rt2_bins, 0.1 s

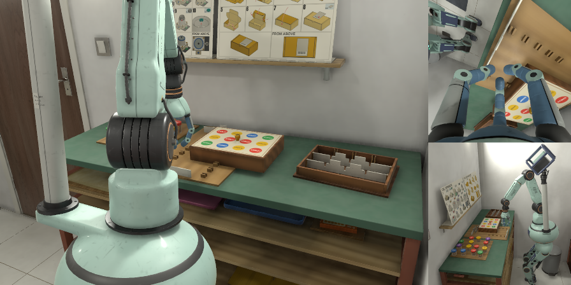R 318 148 110, -1 -1 -100, 100 -6 -1, 19, tips 0 -18 147, 15 9 146, -15 9 146. Base. Camera -569 -458 535, 82 44 -37, 45 -89 -5

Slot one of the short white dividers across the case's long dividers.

0 123 137 126 128 128 128 221 128 128 128 128 128 128 128 128 128 128 128 128
